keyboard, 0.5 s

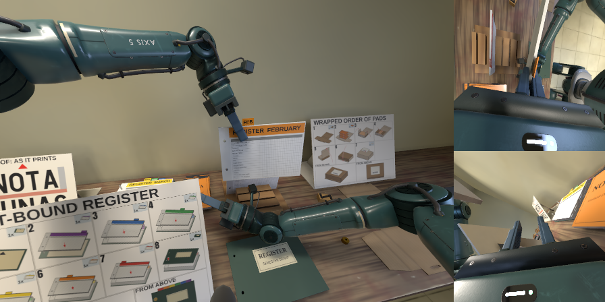R -75 351 300, -93 -21 32, 2 81 59, 34. L 38 171 342, 47 86 -18, 2 -22 -97, 5. Base. Camera 495, 0 54 84, 100 0 0

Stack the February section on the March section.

R> d102 r30 s32 i18 e4 j2 L> a37 r9 s10 k7 e4 x5
